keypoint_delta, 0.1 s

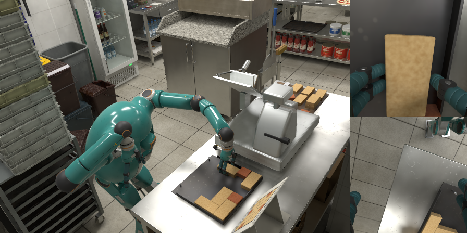R -288 929 972, 0 100 0, 34 0 94, 126, tips 0 -75 146, 12 74 147, -12 74 147. L 150 1162 1187, 4 100 4, 68 -6 73, 56, tips 0 37 145, 12 -37 146, -12 -37 146. Base. Camera 1190, -6 56 83, 99 12 0

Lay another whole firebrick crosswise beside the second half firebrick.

R500500500i500500500 L487494489524487523519508518t500500500i500500500m500500500 B500500500
